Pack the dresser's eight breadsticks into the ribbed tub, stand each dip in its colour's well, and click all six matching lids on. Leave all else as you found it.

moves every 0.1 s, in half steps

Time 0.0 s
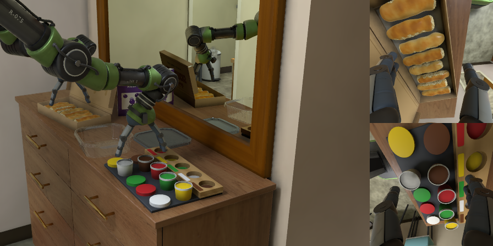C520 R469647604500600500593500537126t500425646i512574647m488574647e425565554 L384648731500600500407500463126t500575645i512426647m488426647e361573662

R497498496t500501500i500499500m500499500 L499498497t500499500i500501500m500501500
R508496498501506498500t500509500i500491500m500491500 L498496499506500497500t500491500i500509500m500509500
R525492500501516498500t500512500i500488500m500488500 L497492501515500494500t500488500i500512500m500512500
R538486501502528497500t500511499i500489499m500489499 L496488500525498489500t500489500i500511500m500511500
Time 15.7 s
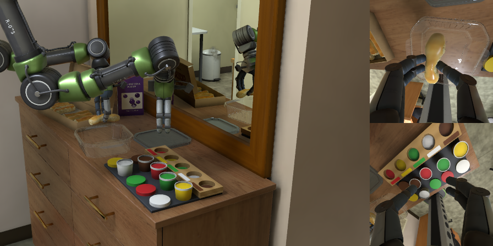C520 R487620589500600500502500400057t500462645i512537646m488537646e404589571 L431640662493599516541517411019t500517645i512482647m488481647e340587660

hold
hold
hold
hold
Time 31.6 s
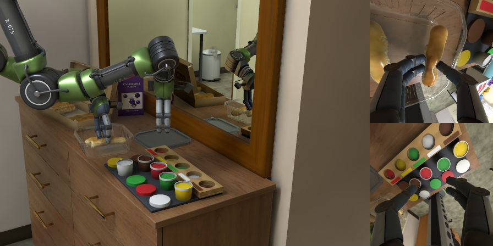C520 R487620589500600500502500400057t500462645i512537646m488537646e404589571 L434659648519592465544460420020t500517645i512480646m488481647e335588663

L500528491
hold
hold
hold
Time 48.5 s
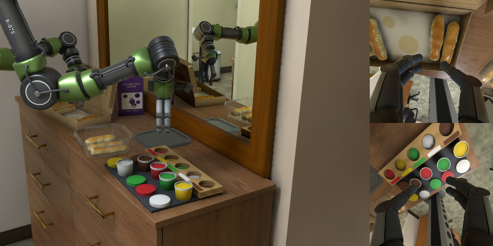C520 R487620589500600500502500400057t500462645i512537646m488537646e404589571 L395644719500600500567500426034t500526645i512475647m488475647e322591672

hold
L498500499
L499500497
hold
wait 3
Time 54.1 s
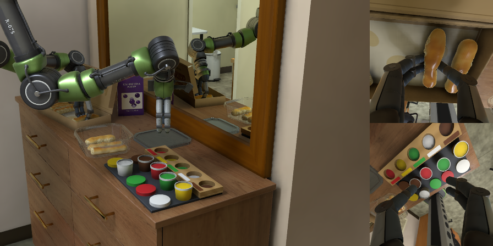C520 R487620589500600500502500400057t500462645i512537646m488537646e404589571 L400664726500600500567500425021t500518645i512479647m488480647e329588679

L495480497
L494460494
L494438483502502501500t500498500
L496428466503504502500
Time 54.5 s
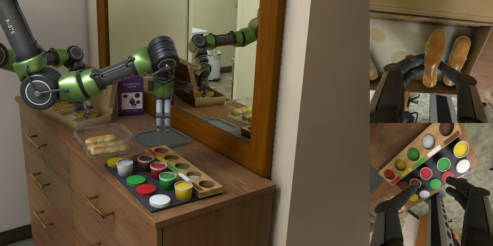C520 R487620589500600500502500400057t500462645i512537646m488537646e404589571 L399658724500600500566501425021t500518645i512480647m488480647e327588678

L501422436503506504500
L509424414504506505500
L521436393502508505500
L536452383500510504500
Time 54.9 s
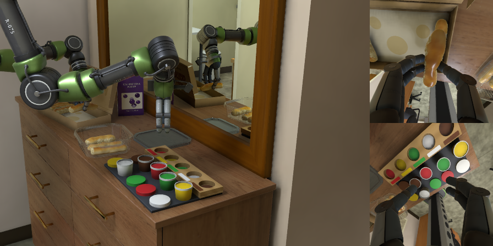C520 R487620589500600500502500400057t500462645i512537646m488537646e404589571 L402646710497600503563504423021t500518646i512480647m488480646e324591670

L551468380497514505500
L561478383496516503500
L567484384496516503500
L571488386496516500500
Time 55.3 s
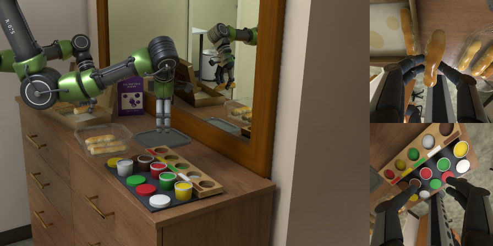C520 R487620589500600500502500400057t500462645i512537646m488537646e404589571 L412642691495600502556504417020t500518645i512480647m488480646e326590667

L571490386497516498500
L571490386497516496500
L567492384497516494500
L565490388497516494500
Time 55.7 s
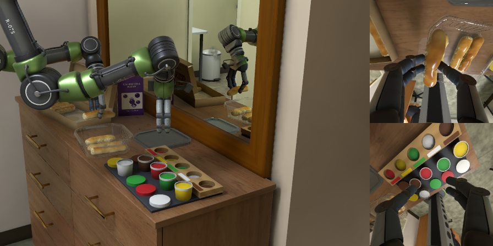C520 R487620589500600500502500400057t500462645i512537646m488537646e404589571 L425641672497600501548502413020t500518645i512480647m488480646e333589664

L556492401497514494500
L544492421498510495500
L526496450498506495500
hold
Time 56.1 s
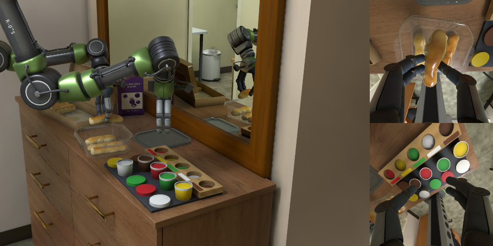C520 R487620589500600500502500400057t500462645i512537646m488537646e404589571 L432640660499600501543501410020t500518645i512480647m488480646e339587662

hold
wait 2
L497498501
hold
L496502500
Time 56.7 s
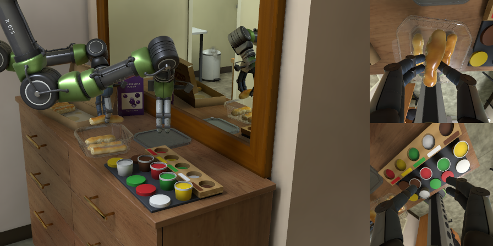C520 R487620589500600500502500400057t500462645i512537646m488537646e404589571 L432640659500600500543500410020t500518645i512480647m488480646e339587662

L485524506500498500500
L474550513500494500500
L472580514
L480594512
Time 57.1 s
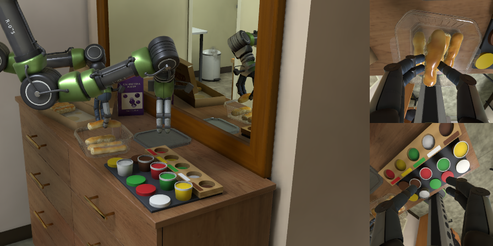C520 R487620589500600500502500400057t500462645i512537646m488537646e404589571 L430647661500600500545500411020t500518645i512480647m488481646e336588662

L487586507
L494568503
L497538501
L497518501
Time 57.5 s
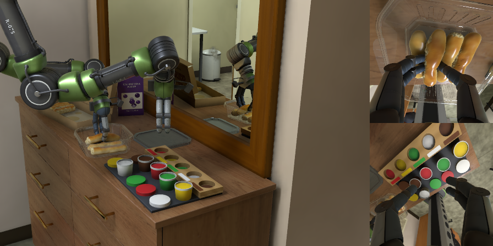C520 R487620589500600500502500400057t500462645i512537646m488537646e404589571 L429660661500600500545500411020t500518645i512480647m488481646e337588662

hold
L496500500
hold
hold
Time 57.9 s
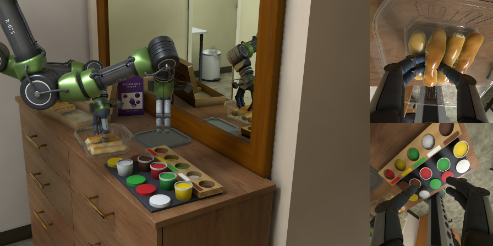C520 R487620589500600500502500400057t500462645i512537646m488537646e404589571 L428660661500600500545500411020t500518645i512481646m488481646e337588662

L497496501t500499499i500501500m500501500
L497494501t500503500i500498500m500498500
L497488501t500507500i500495500m500495500
L497480501t500508500i500495500m500494500
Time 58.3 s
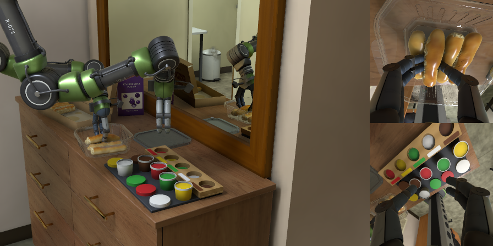C520 R487620589500600500502500400057t500462645i512537646m488537646e404589571 L429659661500600500545500411027t500522645i512478646m488478646e336588662

L496466503
L493452508498498499500
L482438531497494498500
L468434558492492498500
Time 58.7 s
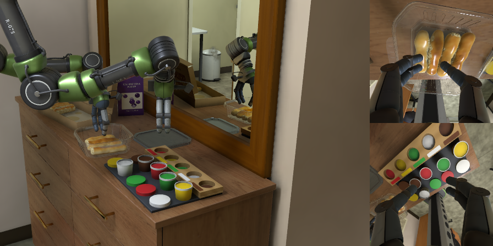C520 R487620589500600500502500400057t500462645i512537646m488537646e404589571 L427651664501600499547499412034t500527645i512475647m488475646e335589662

L450444589489488496500
L438462607486488492500
L429480618486486492500
L427490622486486492500
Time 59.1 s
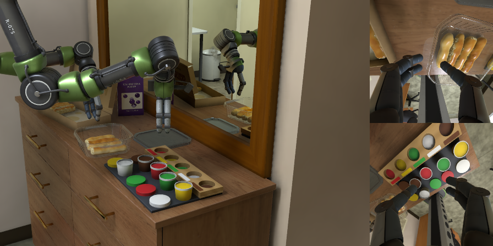C520 R487620589500600500502500400057t500462645i512537646m488537646e404589571 L418645681505599491553490416034t500527645i512475647m488475646e327591665

L426496624486484492500
L424500623489484491500
L424500620489482491500
L424500616491482492500
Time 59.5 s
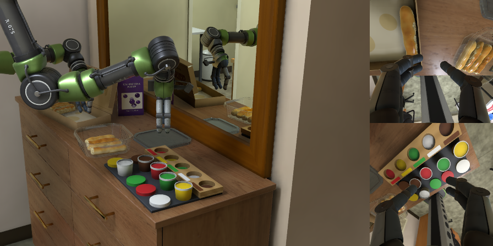C520 R487620589500600500502500400057t500462645i512537646m488537646e404589571 L406645701511598485560481422034t500527645i512475647m488475646e322591668

L433500600492484493500
L445500582494488494500
L464500551
L481500526498496499500
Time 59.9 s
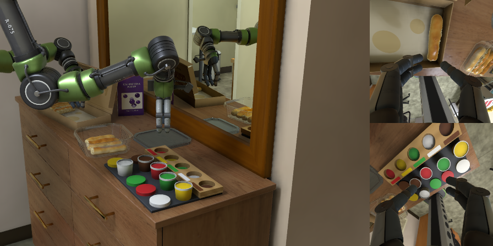C520 R487620590500600500502500400057t500462645i512537646m488537646e404589571 L397645714516597482564476427034t500527645i512475647m488475646e320591671

hold
hold
hold
L501504503t500509500i500491500m500491500
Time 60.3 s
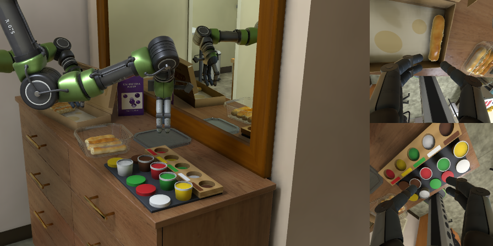C520 R487620589500600500502500400057t500462645i512537646m488537646e404589571 L397645714516597482565476428035t500527645i512475647m488474646e320591672

L502510505502500501500t500517500i500482500m500483500
L504516509t500523500i500476500m500476500
L505522512503502502500t500519500i500480500m500481500
L505528516503502502500t500511500
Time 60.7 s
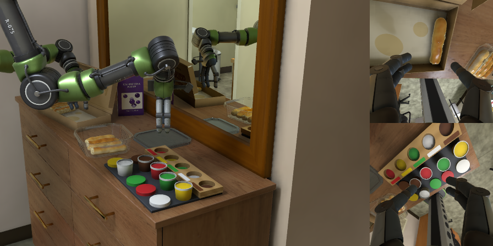C520 R487620589500600500502500400057t500462645i512537646m488537646e404589571 L398648716515597483565477427083t500551646i512451647m488451647e321591673

L507532520505502503500
L507534520505502503500
L507532520
L506532517503502502500
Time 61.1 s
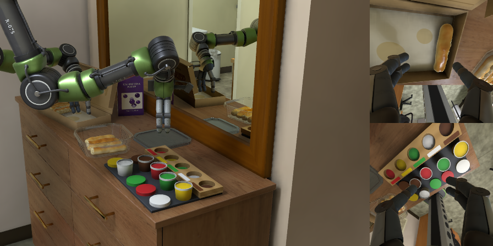C520 R487620589500600500502500400057t500462645i512537646m488537646e404589571 L399654719513598485564480426087t500553646i512448647m488449647e324590676

L504528514503502502500
L502524508
L502520505
L500516504
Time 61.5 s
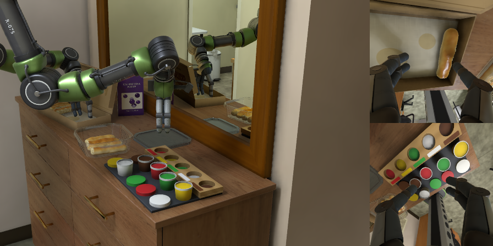C520 R487620589500600500502500400057t500462645i512537646m488537646e404589571 L400658721512598486564482425087t500553646i512448647m488449647e326589678

L499516502
L499516502
L497518501
L497516501
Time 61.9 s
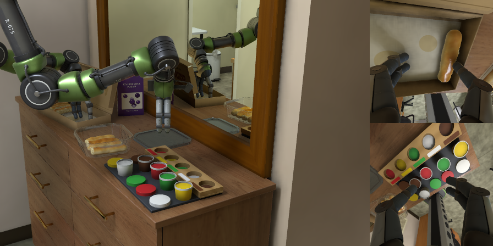C520 R487620589500600500502500400057t500462645i512537646m488537646e404589571 L400661721512598486564482425087t500553646i512448647m488449647e326588679

L498516499
hold
hold
hold
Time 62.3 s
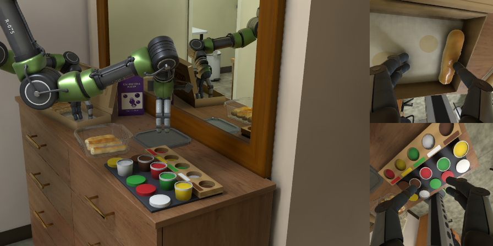C520 R487620589500600500502500400057t500462645i512537646m488537646e404589571 L400662721512598487564482425088t500553646i512448647m488448647e327588679

hold
L494504503497500498500t500496500i500504500m500504500
L491504509496500495500t500488500i500512500m500512500
L488502509492500493500i500512500m500512500
L488502509492500493500t500488500i500513500m500512500
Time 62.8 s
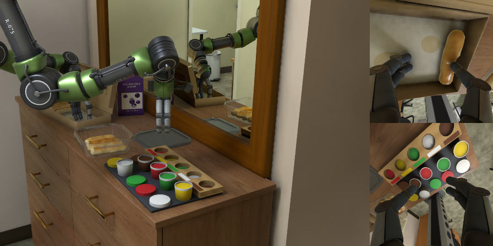C520 R487620589500600500502500400057t500462645i512537646m488537646e404589571 L399662722513598485564480425072t500545646i512455646m488457646e327588680

L490500506492500493500t500489500i500512500m500510500
L492500507492500493500t500496500i500503500m500503500
L492500507491500492500t500493499i500505500m500506500
L492500507491500492500t500490498i500507499m500508499
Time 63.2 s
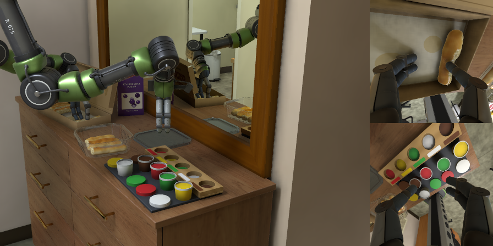C520 R487620589500600500502500400057t500462645i512537646m488537646e404589571 L398662723517597481563474426056t500537645i512464646m488465646e326587682

L492500507491500492500
L492498507491500492500t500492499i500507499m500507499
L492498507492500493500t500504502i500498501m500497501
L494498503494500494500t500507502
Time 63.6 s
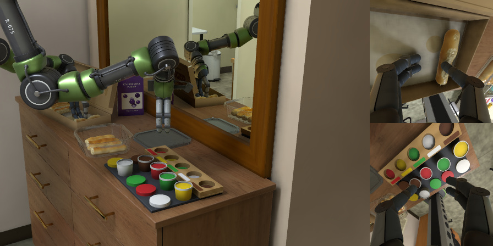C520 R487620589500600500502500400057t500462645i512537646m488537646e404589571 L397662724521595475561468428040t500529644i512471646m488472646e327587684

L496500503t500508502
L497500501t500505501
L497500501i500498500m500497500
L496500503503500502500t500501500i500497500
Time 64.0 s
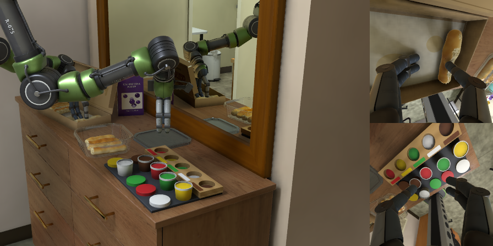C520 R487620589500600500502500400057t500462645i512537646m488537646e404589571 L397662725523594474561466429051t500537646i512468646m488469646e327586685

L492496507509500508500
L488490509517500514500t500499500m500497501
L492478502520500518500t500498499m500498500
L500466491522500519500i500500501m500501500
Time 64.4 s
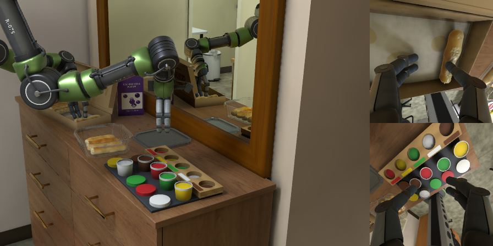C520 R487620590500600500502500400057t500462645i512537646m488537646e404589571 L396660726515597482563477426053t500536646i512466646m488466647e326587683

L514462467523500520500t500498499i500501500m500501500
L524464445527500522500i500501500
L528472438525500521500t500499500
L524478445521500516500
